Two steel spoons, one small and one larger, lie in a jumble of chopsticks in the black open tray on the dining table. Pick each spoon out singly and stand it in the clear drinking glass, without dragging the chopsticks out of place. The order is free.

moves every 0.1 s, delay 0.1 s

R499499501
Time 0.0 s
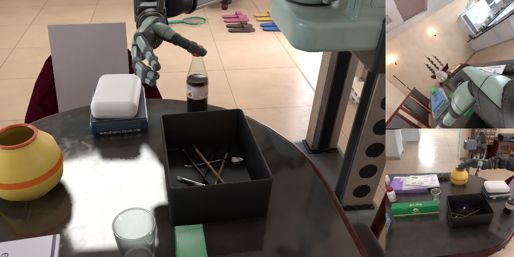C534 R495575416571523433432494427096t515488623i521606624m504606625r487607622e497568487

Rm500498500
Ri498500500m500481499r500489501
Ri496500500m500456485r500458494
Ri495500500m502445462r502437467
Rm502459456r503449447
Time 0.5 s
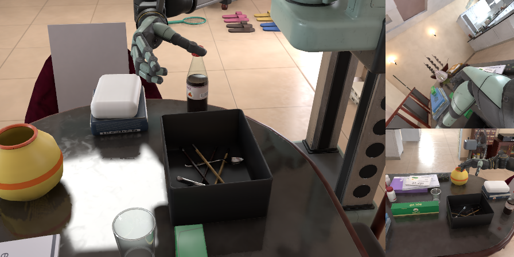C534 R495575416570523433432494427076t515488623i517605624m505553600r488551603e496568487

Ri498500500m502482469r502477457
Rr501496479
R500499501m500499493r500499493
Ri499500500r500500495
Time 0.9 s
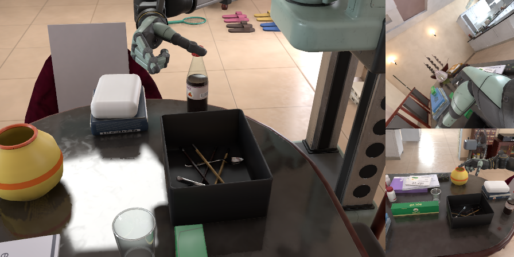C534 R495575416570523433432494427072t515488623i516605624m506544576r490539569e496568487

R501501502500499501500t500503501i500496501
R502504503501498503500t500507501i500493501r500501498
R504509505503496507500t500510501i500491501
R507515508505493512500t500511500i500490500
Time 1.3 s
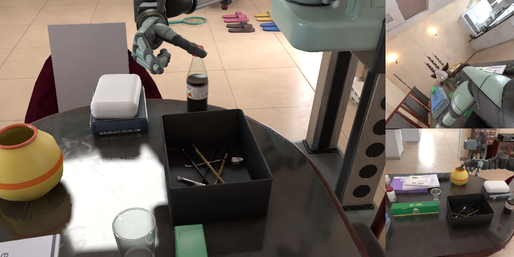C534 R496577416571526435434493425061t515495624i515598625m506543575r490540566e496568487

R510520510506491516500t500510500i500490500
R513524512507490518500t500511500i500490500
R514525513508490518500t500511500i500490500
R515526514508489518500t500511500i500489500
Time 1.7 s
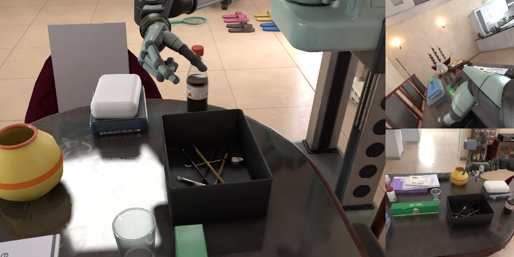C534 R501587421570548447446487417039t515510624i515583625m506543575r490540566e497568488

R515526514508489518500t500511500i500489500
R516527513508489519500t500504500i500496500m500500499
R516527513508489519500t501515498i501485498m500500497r500500498
R516526513508489519500t500499500i500499500m501500500r501500500
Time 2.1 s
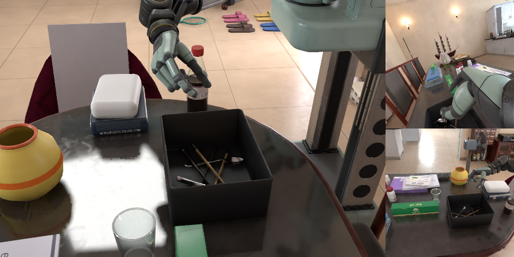C534 R507598426563568462462484409020t516522624i516570625m506543573r490540565e501569488

R516526513508489518500t499500500i499500500m500500501r500500501
R515526513508489518500t499497501r500500501
R515526512508489518500
R514525511508489519500
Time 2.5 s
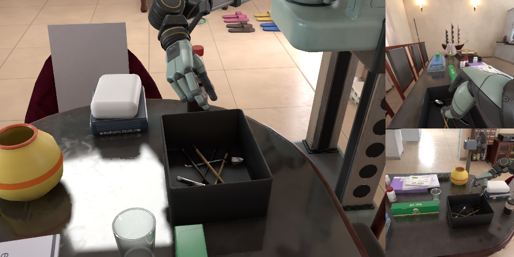C534 R511607430552582475475486404024t515519624i515574625m506543574r490540566e507570487

R514524510508489519500
R513523509508490519500
R511522508508490518500
R510521507507490518500
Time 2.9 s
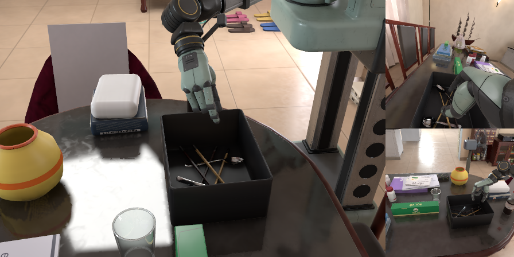C534 R515616434534593489490492401024t515520625i515574625m506543574r490540566e514570485

R508519505507489518500
R507517504507490518500
R505514502507491515500
R503510502505494511500
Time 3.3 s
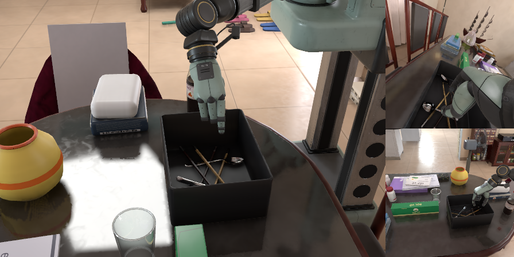C534 R517623436514599500504500400024t515520625i515574625m506543574r490540566e521571482

R501505501503496507500
hold
hold
hold
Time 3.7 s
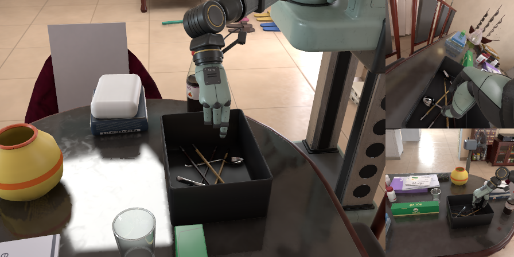C534 R517625436508600503507503400024t515520625i515574625m506543574r490540566e523571481

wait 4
R504506501
R509514501
R517528501500499500500
R521536500
R520540500
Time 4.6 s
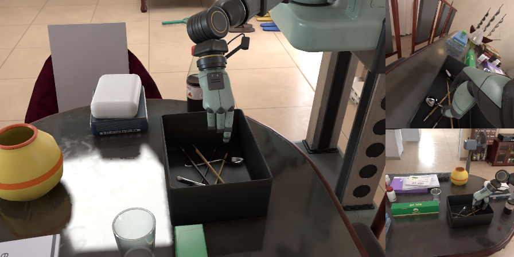C534 R521631436508600504508503400024t515520625i515574625m506543574r490540566e527578481

R515536500
R508528500
R503518501
R501509501
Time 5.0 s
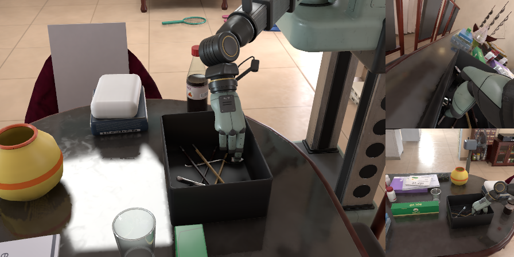C534 R526644435507600504508503400024t515520625i515574625m506543574r490540566e531587481

hold
R499500501500499500500
R499499501
hold
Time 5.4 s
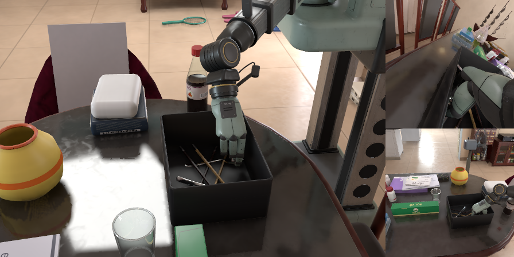C534 R527645435507600504509503400024t515520625i515574625m506543574r490540566e531588481

hold
R499501501
R499503501
R499504500
R500505500
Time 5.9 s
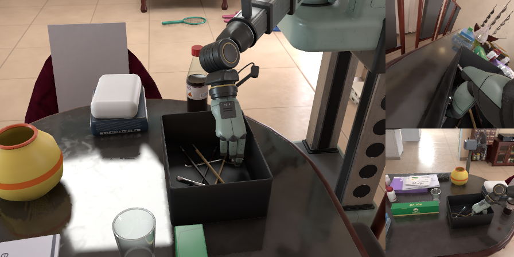C534 R527646435507600504509503400024t515520625i515574625m506543574r490540566e530589481

R500505501
R500505501
R499504501
R499504501
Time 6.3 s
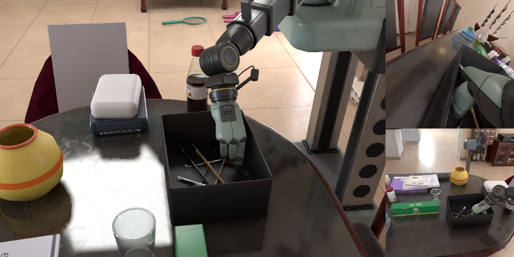C534 R527648435507600504509503400024t515520625i515574625m506543574r490540566e530590481

R499499501
Ri500500501
Ri500500501
hold
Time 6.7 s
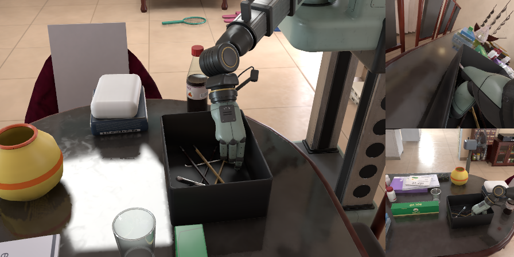C534 R527648435508600503509503400024t515520625i515574626m506543574r490540566e530590481

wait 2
Rt500502500i500497500
Rt500506500i500494500
hold
Rt500505500i500493500
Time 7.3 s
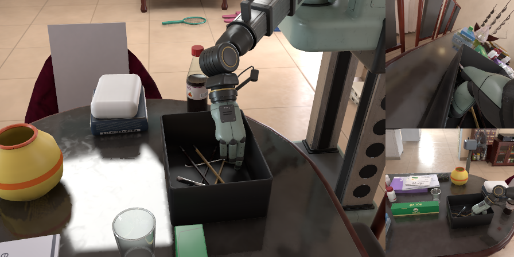C534 R527648435508600504509503400019t515523625i515571626m506543574r490540566e530590481

Rt500505500i500493500
Rt500505500i500493500
Rt500505500
Rt501504499i501493498m500500499
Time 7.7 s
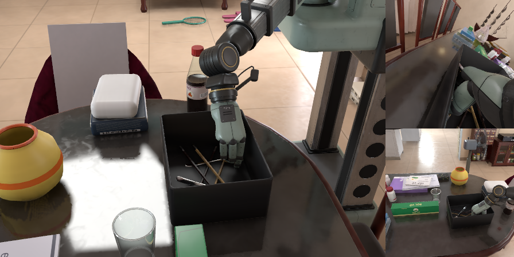C534 R527648435508600503509503400013t515527625i515567627m506543574r490540566e530590481

Rt501509497i502488496m500500497r500500497
Rt501514496i502484495
Rm500500497r500500497
Rm500500497r500500497
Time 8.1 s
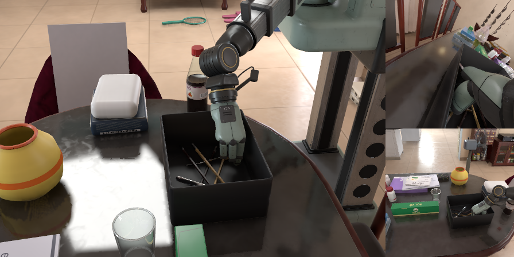C534 R527648435507600504509503400000t516536623i517554623m506543572r490540563e530590481

Ri501495499m500500497r500500497
Rt501508498m500500497r500500497
Ri501494498m500500497r500500497
Rt501509498i501493498m500500497
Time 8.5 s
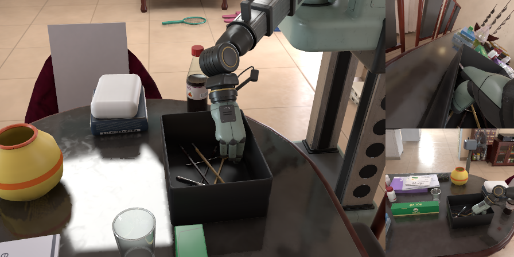C534 R527648435507600504509503400000t516537623i517553624m506544567r490540559e530590481

Rm500500497r500501497
Ri501492497m500500497
Rt500510497i501491497
Rm500501498r500501499
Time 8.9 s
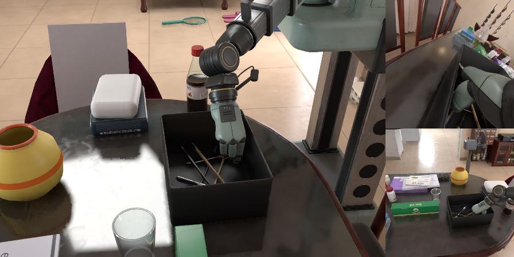C534 R527648435507600504509503400000t516537623i517553624m506544564r490541557e530590481

hold
hold
R499500500500502499500t501511496i502489496r500501500
R499499499501504499500t501512496
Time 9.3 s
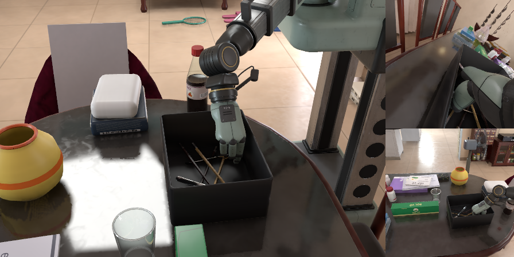C534 R527648435508600504509503400000t516538623i517553624m506545563r490542556e530590481

R499499498503507498500t501513495i502488495
R499498497505510497500i502488495
R499497496506512496500t501509497i501492497
R499496496507513496500t501505499i501496499
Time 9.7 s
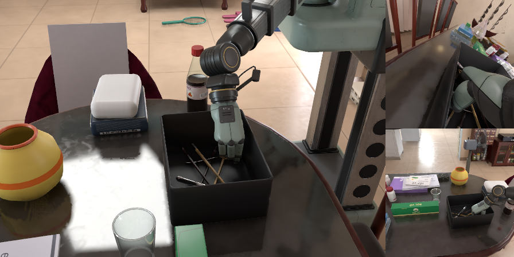C534 R527647434512599508498508400000t515538623i517553624m506545563r490543556e531589478

R498496496507514496500
R498496496507514496500m500500501
R498496496506514496500i501495498r500500501
R498496496506514496500
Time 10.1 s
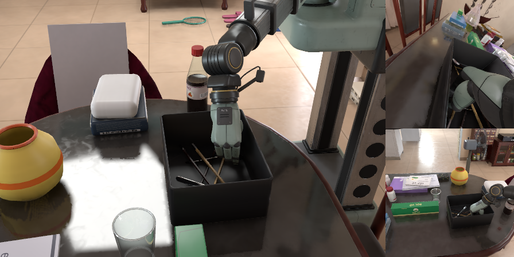C534 R526646433518598513484516403000t515537624i517553625m506545563r490543556e532587474

R498497496506514496500
R498497496506514496500
R498497496506514495500
R498496497506514495500
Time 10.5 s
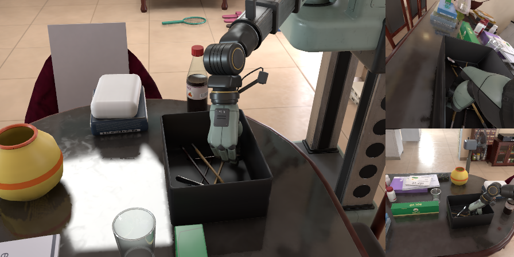C534 R526645431526595517467526409000t515537624i517553625m506545564r490543557e532586470

R498497497505514495500
R498497497505514495500
R498497498505514495500
R498496498504514495500
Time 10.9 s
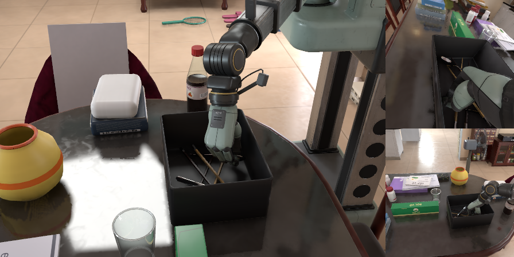C534 R526644430535592518453534418000t516537624i517553625m506545564r490543557e531584467

R497492498502513495500
R497485497499512495500
R496470494493509496500
R494457491487507498500
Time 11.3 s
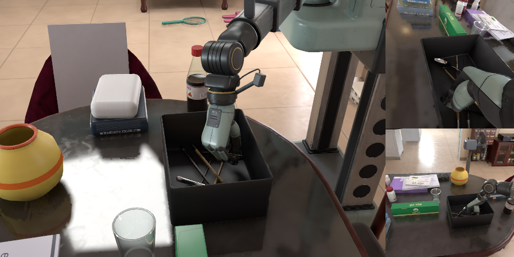C534 R526641429542590513445537426000t516537624i517553625m506545564r490543557e530581467

R491448485482506499500
R488445479480505500500t502507498i500494498
R485448470480504499500t502508497i501492497
R483452464480503499500t502510497i501491497r500500499
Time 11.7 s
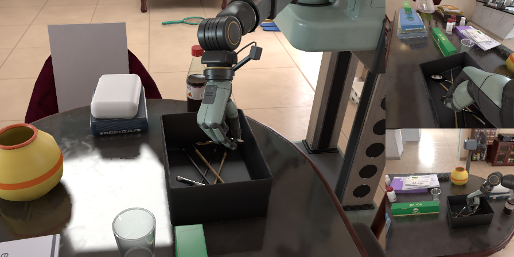C534 R523624422543590492440522424000t516537624i517553625m506545564r490543557e528570471

R480458459481504498500t502511496i502490496m500500499
R478463456482504498500t502513496i502488496
R476469452483504497500t502514495i502487495
R475474449483504497500
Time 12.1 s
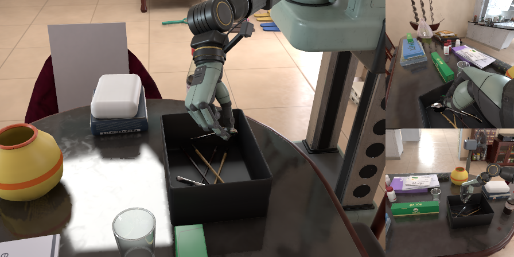C534 R515607404544584468436505423000t516538624i517552625m506545563r490543556e521565464

R474478447484504496500t502514495i502486494
R473481447485504496500
R472485446486505495500
R471488446486506495500
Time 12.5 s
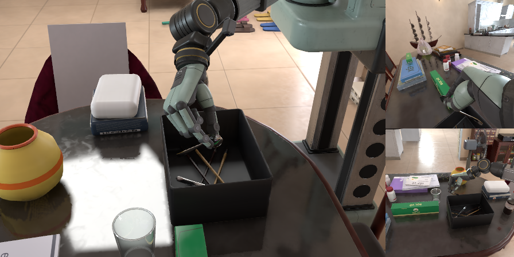C534 R507601386546575453433495426000t516538624i517552625m506545563r490543556e512566451

R470491447486507494500
R470494449485508494500
R471497456485510493500
R474499465485510493500
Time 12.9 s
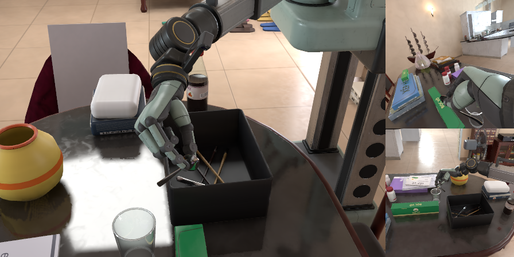C534 R496598367547563438427488433000t516538624i517552625m506545563r490543556e504571438

R480501478488509493500
R487501489492507495500
R493500497t501510497i502491497
R498500500498502499500t500506498i501495498
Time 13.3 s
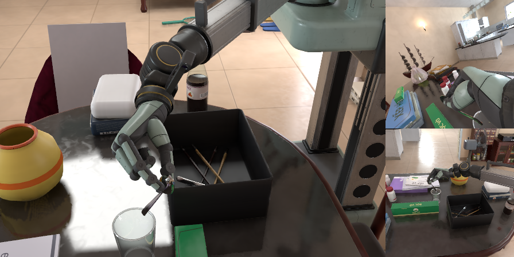C534 R490598358544550426419486443000t516538624i517552625m506545563r490543556e502577434

hold
R500499501m500500501r500500501
hold
hold
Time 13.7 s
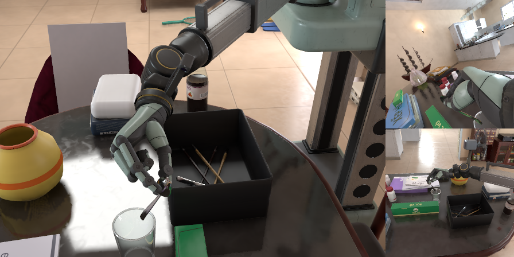C534 R490598358543549425419486444000t516537624i517553625m506545564r490543557e502577434

hold
R498501501500502501500
R496504502499503502500
R494510504499505504500
R492516506498506504500
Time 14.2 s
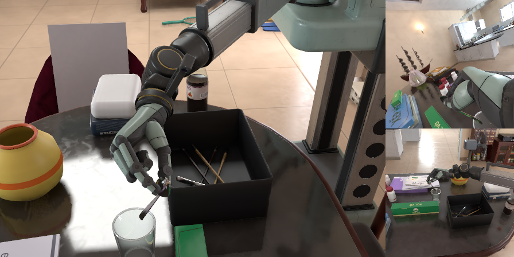C534 R489599358541550423418484446000t516537624i517553625m506545564r490543557e503579434

R490524507497506503500
R489530508496504499500
R489534509496503497500
R490533509496501496500
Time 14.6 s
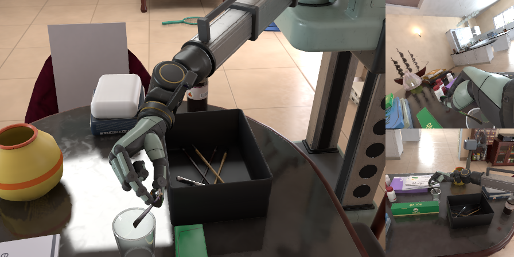C534 R485608360535548419415481451000t516537624i517553625m506545564r490543557e503589437

R492530508496501496500
R493526507496501497500
R494520506497501497500
R496515505
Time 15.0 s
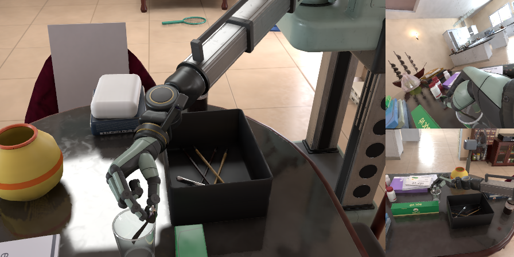C534 R483618363536542417413482454000t516537624i517553625m506545564r490543557e501600439

R497509504499500499500
R498506503499500499500
hold
Rt501504499i501495499
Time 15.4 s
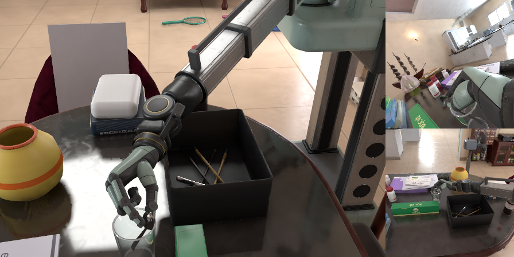C534 R482622364536540416413483454000t516537624i517553625m506545564r490543557e500603440

Rt500501500i500498500
Rt500499500i500500499
Ri500501500
hold
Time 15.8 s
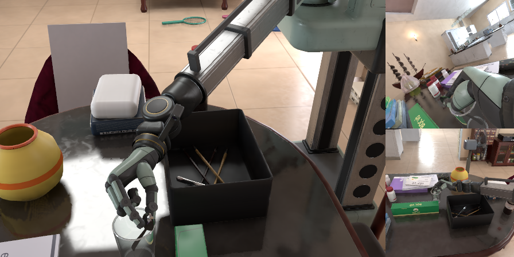C534 R482622364536540416413483454000t516536624i517553625m506545564r490543557e500603440

Rt500499500i500502500
Rt500497500i499503500
Rt500493500i499508500m500500502r500499503
Rt500493500i499509500m500501504r500499505
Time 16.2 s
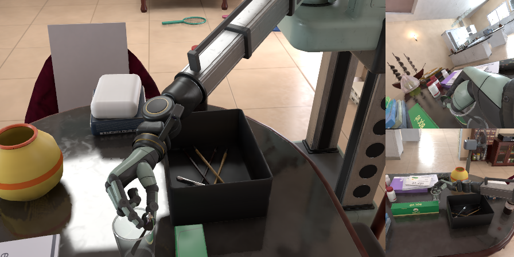C534 R482622364536540416413483454001t516534624i516556625m506545564r490543557e500603440

Rm500499506r500498506
Rt499498500i499504500m500500504r500499505
Rm500498505r500499504
Rm500499504
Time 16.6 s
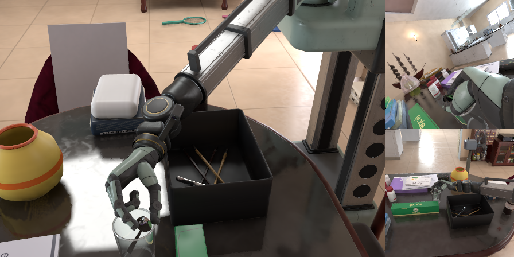C534 R482622364536540416413483454011t515528624i515565625m506544570r490541564e500603440

hold
Rm500500502
hold
hold
R498498503
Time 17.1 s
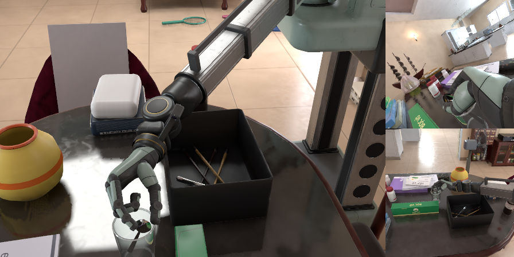C534 R482622364536540416413483454011t515528624i515565625m507543574r490541566e500603440

R497495507t500502500i500499500
R494490514t500503499i500497499
R493484521501499501500t501508498i501493498m500500498r500500498
R497482527503498503500t500500501i500501500m500501500r500500501
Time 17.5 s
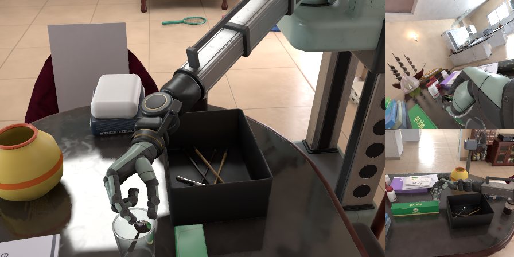C534 R480620367536540416413483454006t515531623i515562624m507543574r490541565e499601444

R505483530505496506500t500503500i500497500r500499500
R516489531507493510500t500507498i501493498m500500498r500500498
R526494531510491513500t500499500i500502501m500500501r500500501
R533497532511490514500t500496501i500504501r500500501
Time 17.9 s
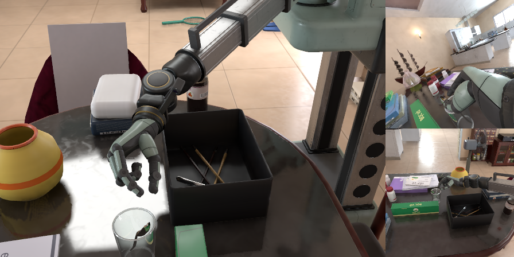C534 R486616380537553424420477445002t515535623i516560624m507544573r490540565e501594453

R536496533512490515500i499506502
R537495533512489515500
R538495533513489515500
R537496533513489515500
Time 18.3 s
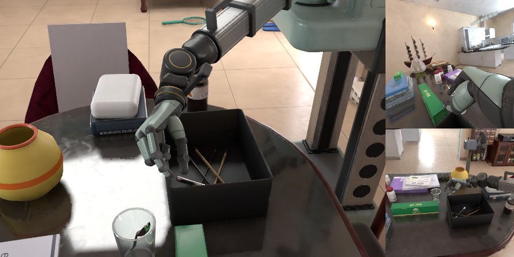C534 R497615390535568436431473433008t515531624i515564626m507544574r490540566e511586462

R536498532512490515500
R533501530512490515500
R531505527512489514500
R527510523513489514500
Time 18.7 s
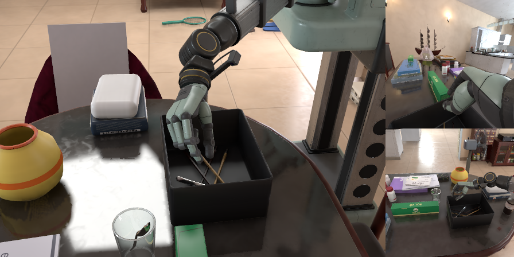C534 R511617402527584453447473420008t515531624i515564626m507544574r490540566e522580469

R523515520512489514500
R518521515512490515500
R514524511511490514500
R509522507509493511500
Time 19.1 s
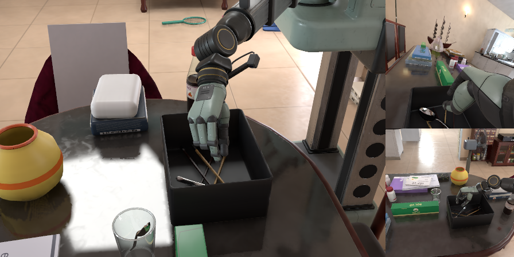C534 R517625408516594469462477410008t515531624i515564626m507544574r490540566e529580471

R504517504506495507500
R502509502503497504500
hold
hold
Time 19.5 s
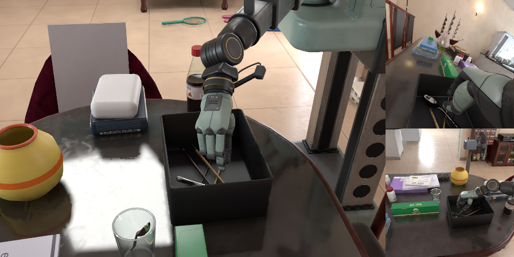C534 R518629409512595473466478408008t515531624i515564626m507544574r490540566e530582470

R499499501
hold
R500500500
R503504499
R508510497
R515519494
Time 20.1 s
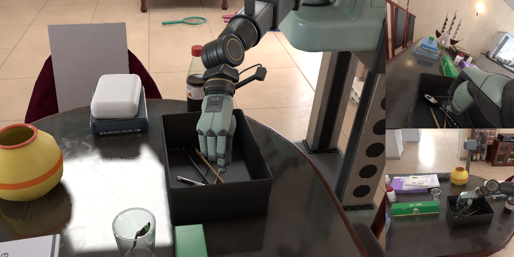C534 R519630408512595473466478408008t515531624i515564626m507544574r490540566e531584469

R520525492
R519527492
R514526495
R507521498
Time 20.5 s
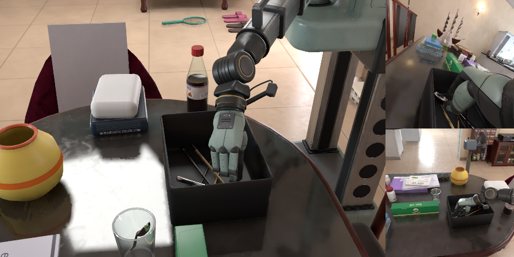C534 R526641405512595473466479408008t515531624i515564626m507544574r490540566e536591467

R503518500
R500512500
R499508500
R499504501
